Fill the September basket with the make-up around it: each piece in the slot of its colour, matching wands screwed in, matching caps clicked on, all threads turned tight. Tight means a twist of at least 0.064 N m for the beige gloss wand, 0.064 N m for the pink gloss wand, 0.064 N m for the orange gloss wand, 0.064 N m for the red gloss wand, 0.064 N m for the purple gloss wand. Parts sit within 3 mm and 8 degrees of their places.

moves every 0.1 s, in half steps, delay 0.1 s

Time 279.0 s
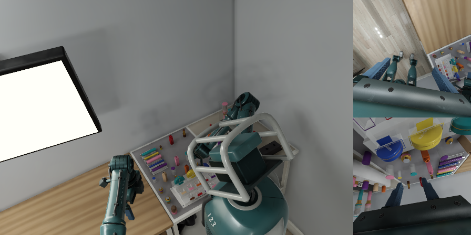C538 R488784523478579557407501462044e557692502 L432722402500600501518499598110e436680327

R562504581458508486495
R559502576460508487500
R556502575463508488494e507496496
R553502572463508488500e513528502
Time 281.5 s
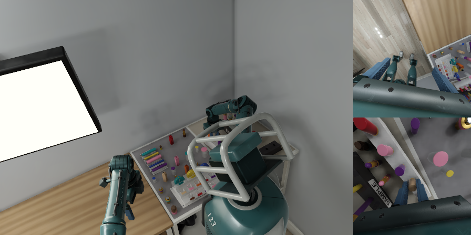C538 R517798558501600500403501475019e550701505 L432722402500600501518499598110e436680327

R500500500500500500496
hold
R500500500500500500496
hold
R500496500
R500472500
R498442501
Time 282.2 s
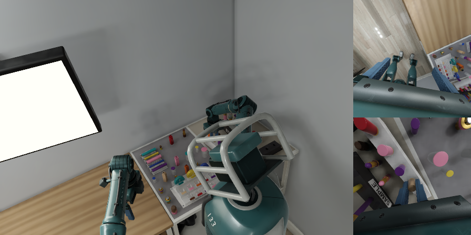C538 R517797558501600500403501475018e551700505 L432722402500600501518499598110e436680327

R498410499
R491396492500496500500
R464420471500488500500
R434454449498480501500
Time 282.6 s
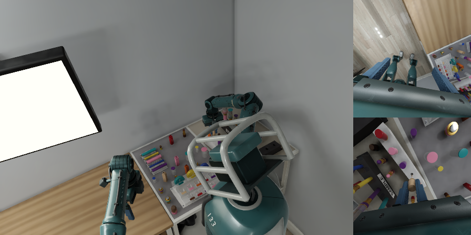C538 R516779557501600501404501473018e558694502 L432722402500600501518499598110e436680327

R413484433498474499500
R404498425500472500500
R399502422500470500500
R399502422498470501500
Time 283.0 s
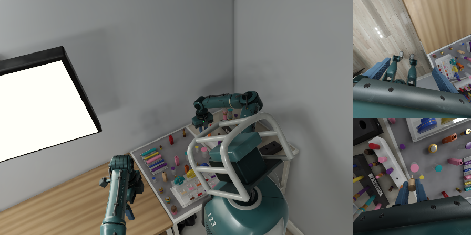C538 R497775543501600501411501455018e554696504 L432722402500600501518499598110e436680327

R399502422498470501500
R399502422498470501500
R401502422498470501500
R401502422498468501500
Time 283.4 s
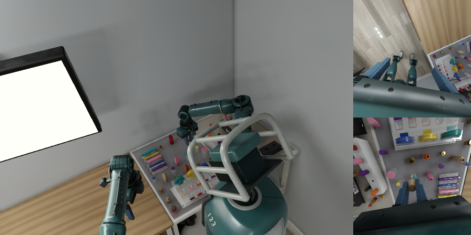C538 R475775527501600500423501437018e543705507 L432722402500600501518499598110e436680327

R401500423501470502500
R401500423501470502500
R403504423500470500500
R409508429500472500500
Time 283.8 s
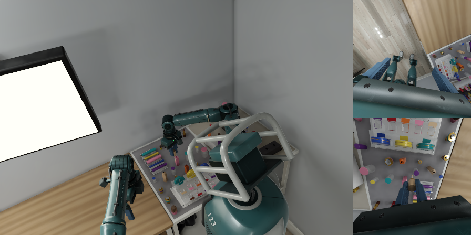C538 R454776511500600500439500421018e525716507 L432722402500600501518499598110e436680327

R436516448500480500500
R467522473499490502500e464514492
R486518490499496502500e487502498
hold
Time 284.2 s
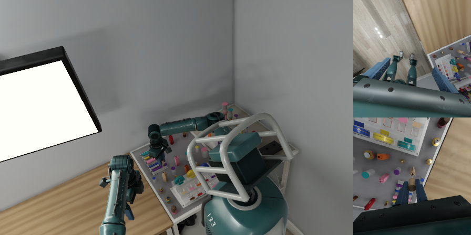C538 R442779501500600500449500414018e516720506 L432722402500600501518499598110e436680327

hold
hold
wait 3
R501506504502500499500
R502512508504500499500
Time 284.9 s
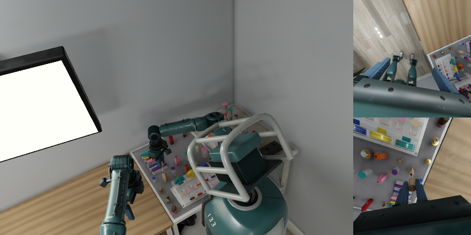C538 R441780501500600500449500414018e516720506 L432722402500600501518499598110e436680327

R502518506
R501522502
R500536500
R500548500
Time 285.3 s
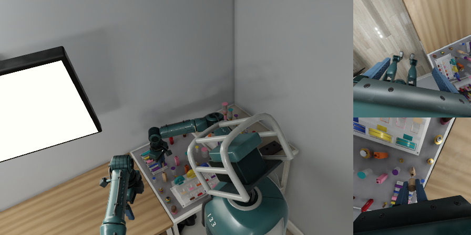C538 R442784502500600501449501414018e516722505 L432722402500600501518499598110e436680327

R500550500
R500540500
R500524500
hold
